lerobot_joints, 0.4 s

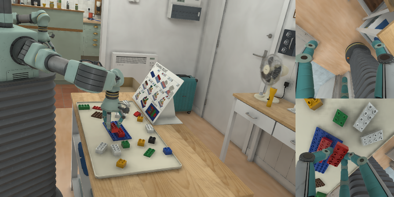R joints 59 94 -77 130 -126 90 35, 281 -443 76, 0 1 -100, -92 40 1, 18, tips 0 -40 146, 5 1 147, -5 1 147. L joints 105 72 -94 109 -124 122 -49, 417 407 230, 0 0 -100, 70 -71 0, 142, tips 0 82 147, 71 -41 147, -71 -41 147. Torso joints 362. Base. Camera -472 -1247 648, 73 58 -35, 65 -75 12
{"right_j1.pos": 58.9, "right_j2.pos": 93.7, "right_j3.pos": -76.5, "right_j4.pos": 129.6, "right_j5.pos": -126.0, "right_j6.pos": 89.5, "right_j7.pos": 34.7, "right_grip.pos": 12, "right_thumb_x.pos": 0.0, "right_thumb_y.pos": -40.1, "right_thumb_z.pos": 146.0, "right_index_x.pos": 5.2, "right_index_y.pos": 1.5, "right_index_z.pos": 146.9, "right_middle_x.pos": -4.7, "right_middle_y.pos": 1.4, "right_middle_z.pos": 147.1, "left_j1.pos": 105.1, "left_j2.pos": 71.5, "left_j3.pos": -93.6, "left_j4.pos": 109.0, "left_j5.pos": -123.8, "left_j6.pos": 121.9, "left_j7.pos": -49.2, "left_grip.pos": 100, "left_thumb_x.pos": 0.0, "left_thumb_y.pos": 82.0, "left_thumb_z.pos": 146.6, "left_index_x.pos": 71.1, "left_index_y.pos": -41.0, "left_index_z.pos": 146.5, "left_middle_x.pos": -71.1, "left_middle_y.pos": -41.0, "left_middle_z.pos": 146.5, "t1.pos": 362.0, "forward.pos": 0.0, "left.pos": 0.0, "turn_left.pos": 0.0}

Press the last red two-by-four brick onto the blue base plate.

{"right_j1.pos": 62.2, "right_j2.pos": 75.7, "right_j3.pos": -73.2, "right_j4.pos": 126.4, "right_j5.pos": -133.4, "right_j6.pos": 103.0, "right_j7.pos": 41.6, "right_grip.pos": 24, "right_thumb_x.pos": 0.0, "right_thumb_y.pos": -15.6, "right_thumb_z.pos": 138.4, "right_index_x.pos": -25.8, "right_index_y.pos": -14.9, "right_index_z.pos": 119.6, "right_middle_x.pos": 26.4, "right_middle_y.pos": -14.9, "right_middle_z.pos": 119.7, "left_j1.pos": 105.1, "left_j2.pos": 71.6, "left_j3.pos": -93.6, "left_j4.pos": 109.2, "left_j5.pos": -123.8, "left_j6.pos": 121.9, "left_j7.pos": -49.1, "left_grip.pos": 100, "left_thumb_x.pos": 0.0, "left_thumb_y.pos": 82.0, "left_thumb_z.pos": 146.6, "left_index_x.pos": 71.1, "left_index_y.pos": -41.0, "left_index_z.pos": 146.5, "left_middle_x.pos": -71.1, "left_middle_y.pos": -41.0, "left_middle_z.pos": 146.5, "t1.pos": 362.0, "forward.pos": 0.1, "left.pos": 0.0, "turn_left.pos": 0.0}
